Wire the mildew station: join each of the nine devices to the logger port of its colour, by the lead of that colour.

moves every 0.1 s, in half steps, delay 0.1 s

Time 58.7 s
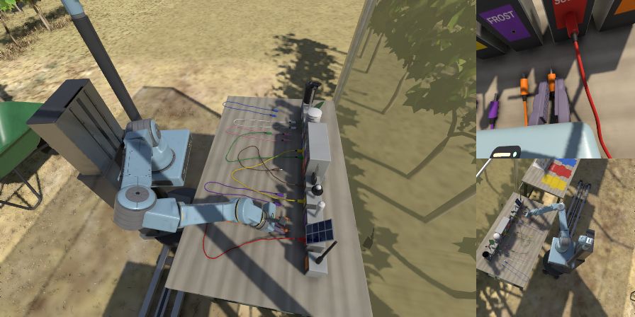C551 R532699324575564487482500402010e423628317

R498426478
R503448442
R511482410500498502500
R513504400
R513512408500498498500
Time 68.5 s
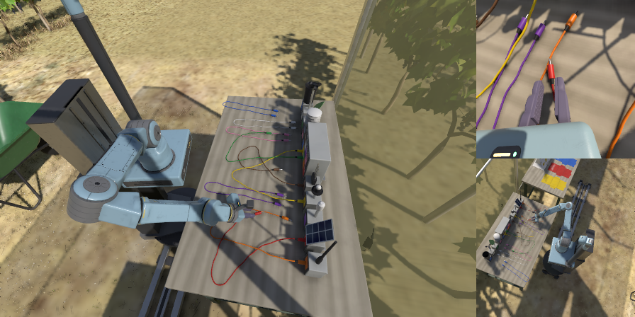C551 R505696340574564522528500404019e403615316

R520520506
R511520504
R502512502
hold
hold
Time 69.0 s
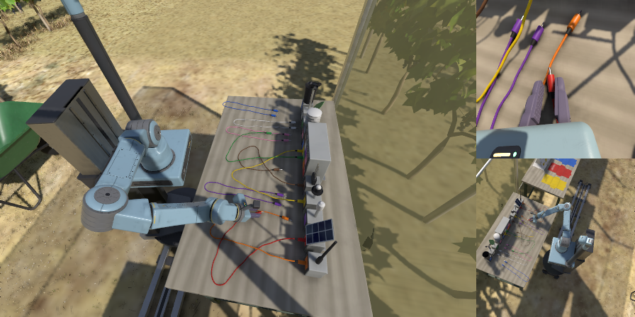C551 R509700342574564521527500404019e405622314

R500502500500500500481
hold
hold
hold
hold
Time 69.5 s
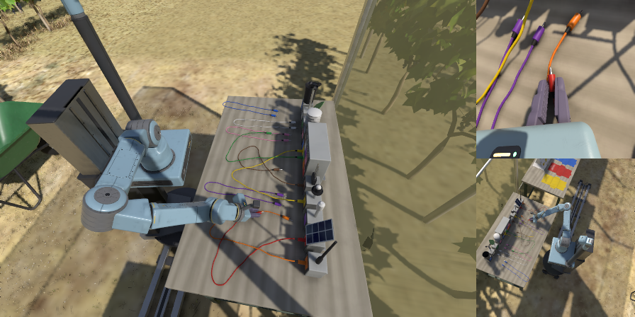C551 R510700342574564521527500404011e405623314

hold
hold
hold
R498480500
R502460508500502500500e496468509
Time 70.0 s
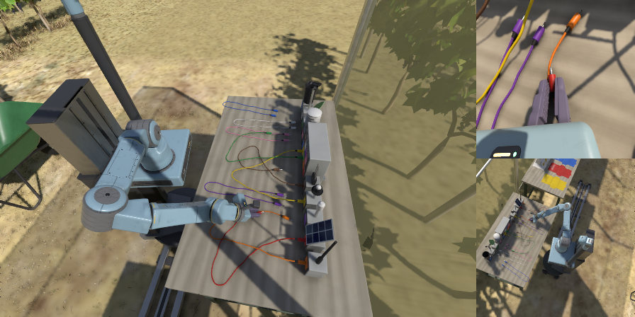C551 R510700342574564521527500404010e405623314

R524456532500510500500e506506499
R549466556500516500500e524552489
R567470571500520498500e554562494
R569470574500522498500e576548506
R569472574500522498500e591532517
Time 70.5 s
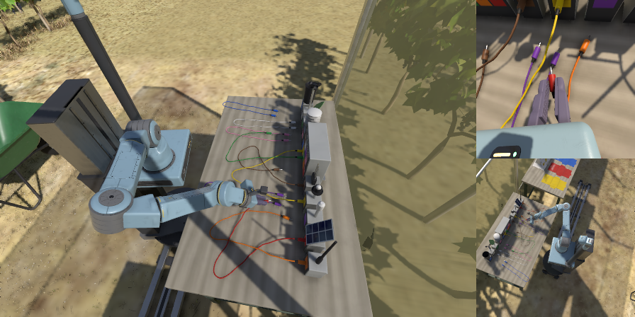C551 R518691353576564513517500401010e411627314

R570474576500520498500e599516528
R570480576499520496500e605508539
R570492576502522498500e607508547
R570506576502522498500e608518555
R567520573500520498500e603524560
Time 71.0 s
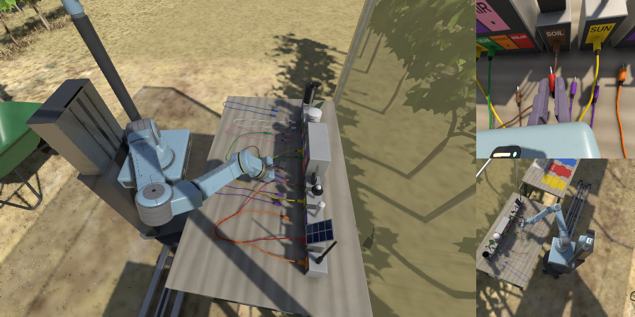C551 R537685373578563498497500400010e438632322

R549528556500516498500e579528550
R531528535500510498500e549526533
R515516515e521516514
R505506505
hold
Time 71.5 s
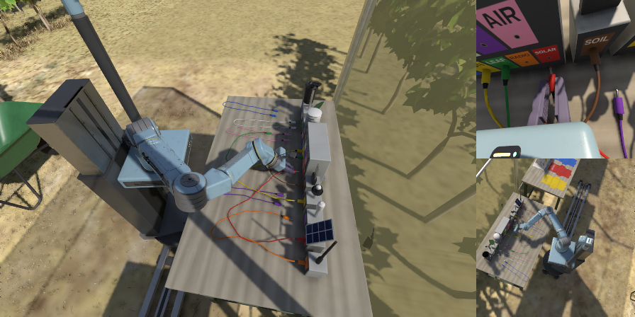C551 R549691386577562488484500401010e457638334

hold
R508500498501502504500
R516500499501504506500
R518500499501504504500
R516500497
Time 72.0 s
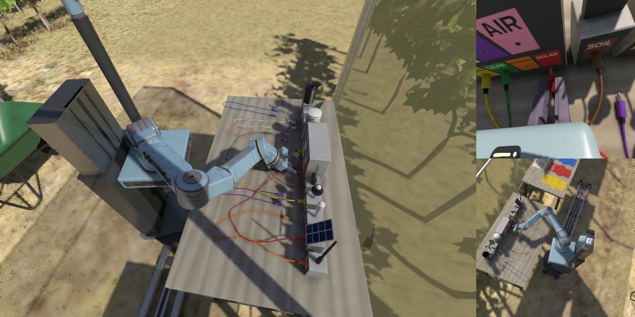C551 R551691386576564487483500401010e458637335

R514500497
R514500497
R516500497
R522500496
R526500495e509512506
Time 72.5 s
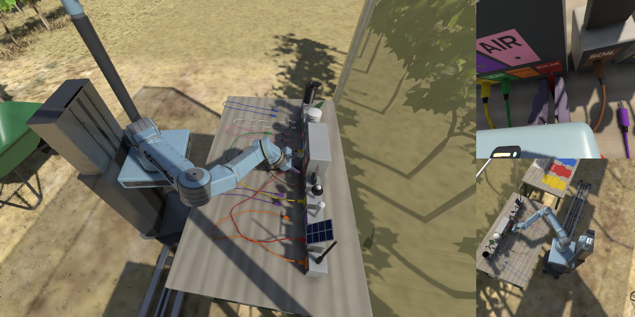C551 R555691386575565487482500402010e460637337

R527498495
R526500495
R516500497
R508500498
R502500500
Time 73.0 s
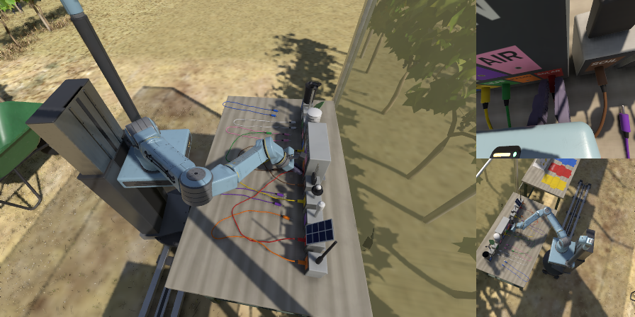C551 R557691385574566487483500402010e461637338

R498500500
R496500501
hold
hold
R496500501500500500510
R496500501500500500508
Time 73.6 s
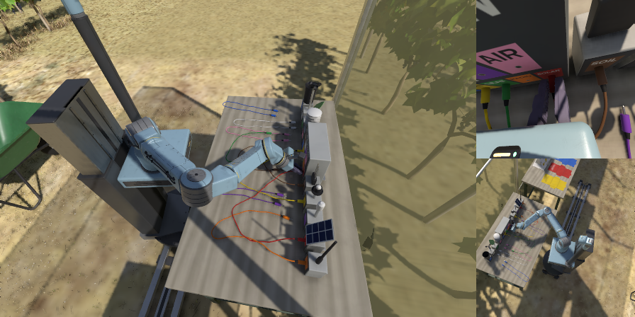C551 R557691385575564487482500402010e461638337

hold
hold
hold
hold
R484488501
R469476498
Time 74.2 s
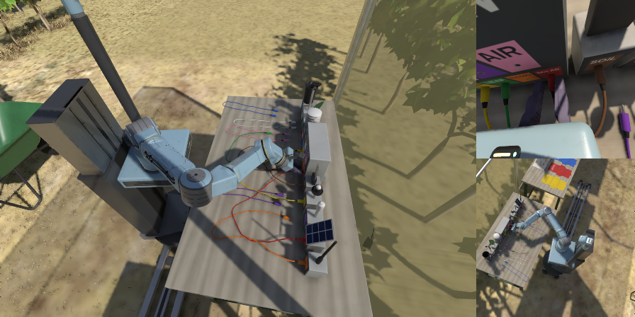C551 R556691385575564486482500402019e461638337

R453470480500504500500
R445476460500508502500e450472465
R447486435500510502500e441484458
R451494416500512500500e432490454
R455498413500514500500e435494459
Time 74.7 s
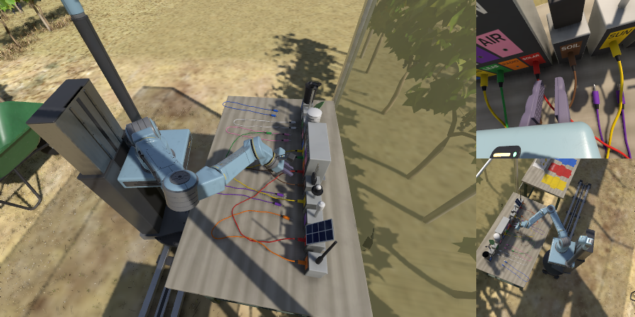C551 R544685377574565483478500403019e450631330

R453500413500514500500e434492464
R453500413500514500500e432494466
R454502411500514500500e430500466
R458512416500512500500e437510471
R458524420500512500500e442518474
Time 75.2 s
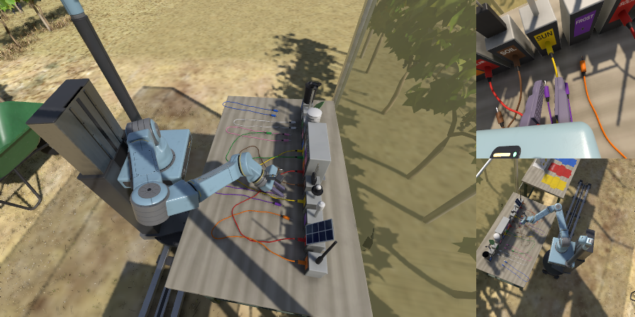C551 R531685353572564474465500406019e431630320

R469530445500508500500e460526481
R481528467500506500500
R493518485
hold
R500500500
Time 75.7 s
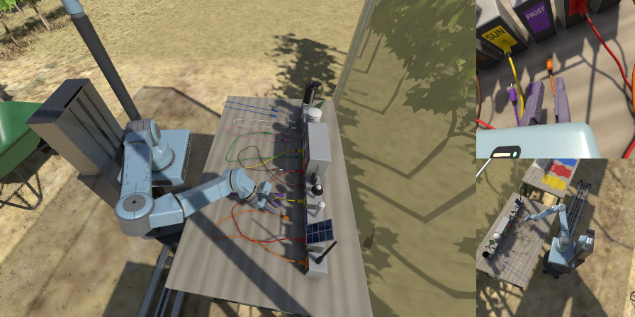C551 R524691340570564469459501409019e421635315

hold
R504502499
R519512494
R537524491
R547532489
R547536489498500500500e534534510
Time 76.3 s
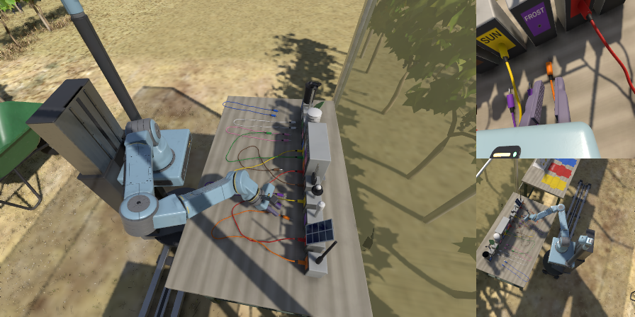C551 R528694339570564469459500409019e425637316

R531532492498500500500e528534509
R516528497e511528502
R504514499
hold
hold
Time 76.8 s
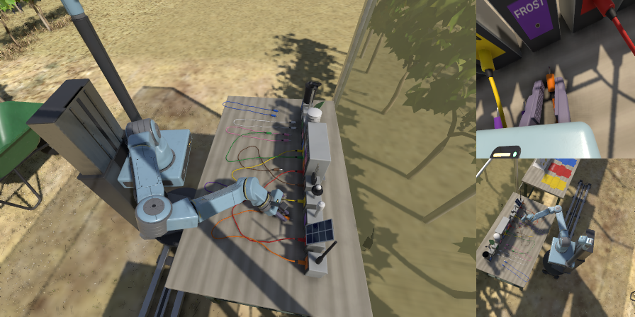C551 R535702337570564468459500409018e430644317

R500502500500500500482
hold
hold
hold
hold
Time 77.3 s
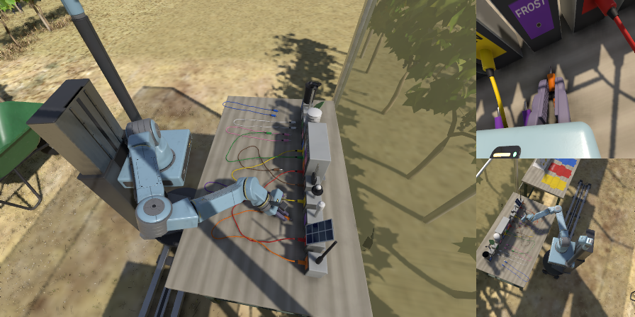C551 R535702337570564468459500409011e430644317

hold
hold
hold
R498482498
R496458503
R499434518500498500500
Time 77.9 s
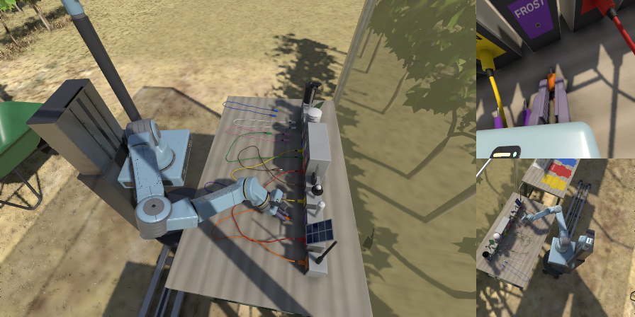C551 R535701337570564468459500409010e430643317

R507426537500496500500e510440512
R516442564500492500500e528456519
R522468585500488500500e543476524
R527488597500488500500e554492528
R527498599500488500500e557500530
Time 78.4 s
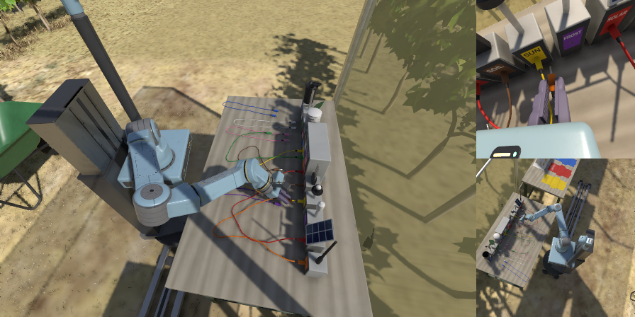C551 R538685350572564472464500407010e435631321

R527500601500486500500e560500535
R527500599500486500500e558498538
R527500599500488500500e559502540
R527502599500488500500e562506545
R527510597502488500500e557512544
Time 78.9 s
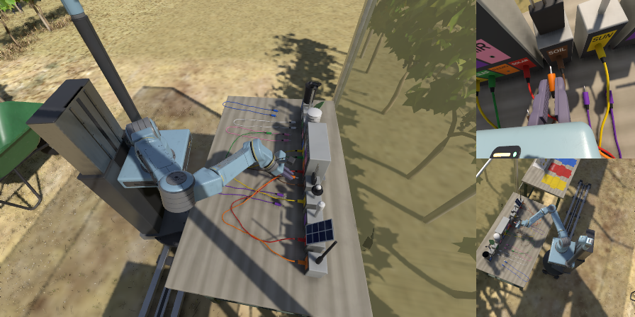C551 R545685377574564481476499403010e452630331

R522520585502488500500e551518541
R516530560500490500500e536526528
R508534531e521530514
R502522508
R500508502
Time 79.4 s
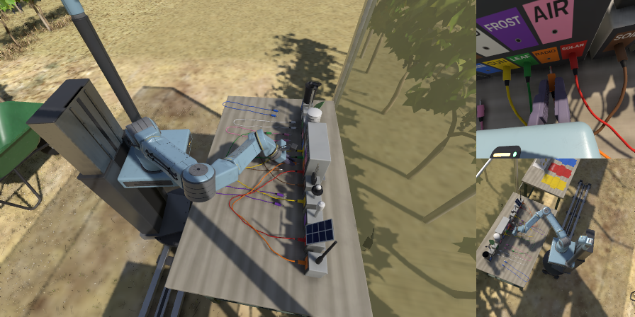C551 R550691396576564488484500401010e463636340

hold
hold
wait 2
R508498500500502502500
R518498499501502504500
R518498499
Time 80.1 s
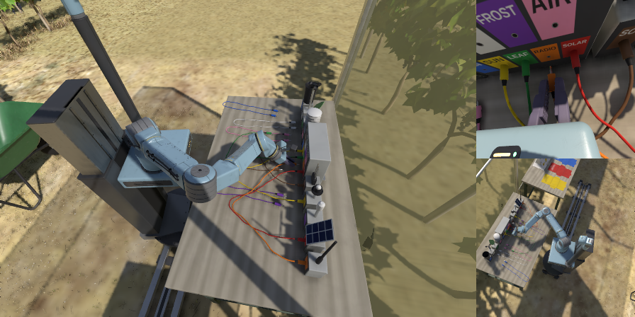C551 R551692396575565487484500401010e464636341

R515498495500502502500
R514498497
R514500497
R516500497
R520500496
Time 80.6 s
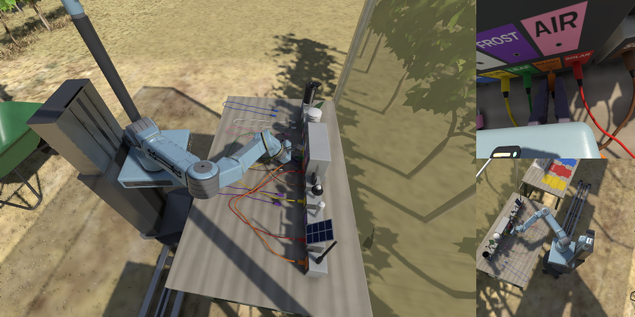C551 R555692396574566487483500402010e466635343

R524500495e507514505
R526500495e507514505
Re507508507
hold
R508498498
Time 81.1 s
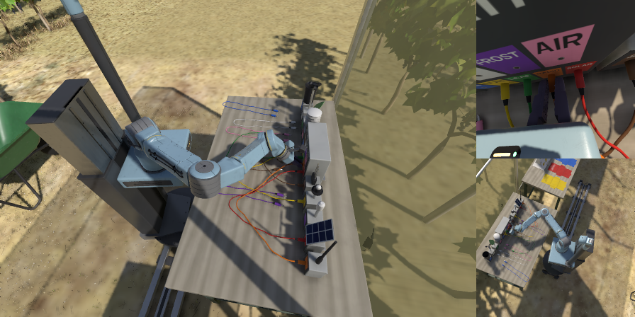C551 R558692395573567487483500401010e467636344

R502498500
R498498500
R496498501
hold
hold
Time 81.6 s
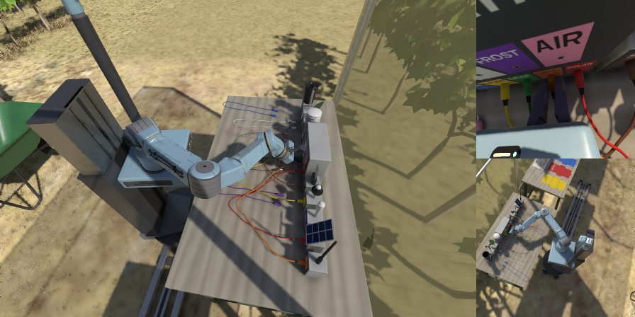C551 R558692395574566487482500402010e467637344

R496498501500500498510
R496498501500500498508
R496498501500500500500
hold
R498500500
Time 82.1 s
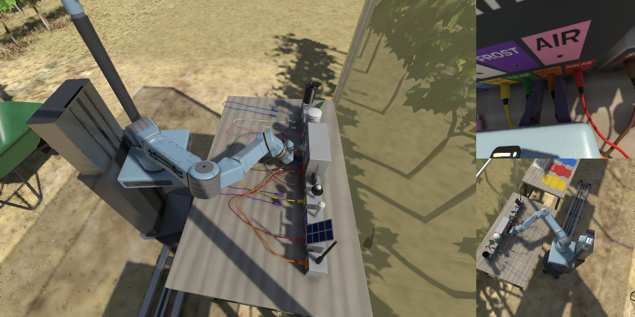C551 R558692395574566487482500402019e467637343

hold
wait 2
R486488501
R469476500
R452468485500502500500e468472473
R443470466500506500500
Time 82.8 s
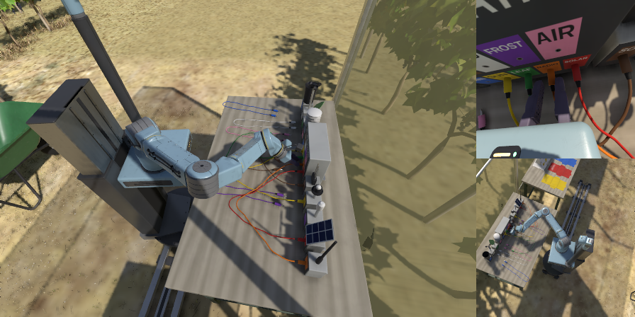C551 R554689395574566487482500402019e465633342

R440484440500510500500
R441500426500514498500e440492450
R443510417500514498500e435500449
R441510418500514500500e432500452
R441508418500514500500e431500456
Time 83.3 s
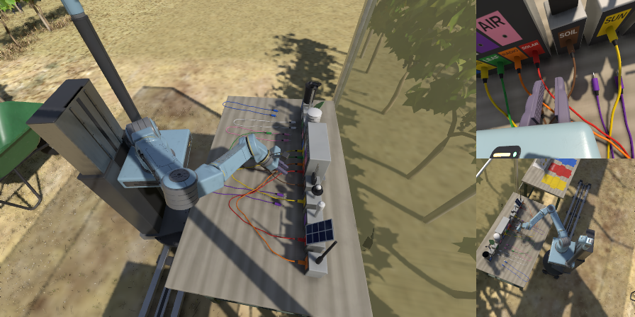C551 R538686379573565480473500404019e450629330

R444510419500514500500e431502460
R444514419500514500500e430506463
R450522428500512500500e434514466
R464528452500508500500
R481530473498506500500
